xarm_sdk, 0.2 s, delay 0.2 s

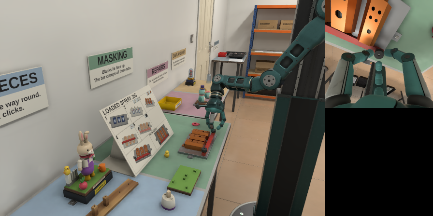R 25 -398 59, 4 3 -100, -100 7 -4, 31, tips 0 -23 153, 21 12 153, -20 12 153. Base. Camera 1179 -212 601, -86 -36 -36, -39 92 0
arm.set_servo_cartesian([25.0, -397.6, 58.7, -177.7, 2.1, -93.8])
arm.set_gripper_position(177)
arm.move_thumb(0.0, -23.4, 152.5)
arm.move_index(20.8, 12.0, 153.1)
arm.move_middle(-20.5, 11.8, 152.8)
base.move(0.0, 0.0, 0.0)

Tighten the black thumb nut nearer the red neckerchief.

arm.set_servo_cartesian([24.7, -397.6, 59.0, -176.5, -0.4, -40.6])
arm.move_thumb(0.0, -23.5, 152.5)
arm.move_index(20.7, 12.2, 153.0)
arm.move_middle(-20.5, 12.1, 152.8)
base.move(-0.1, 0.0, 0.0)
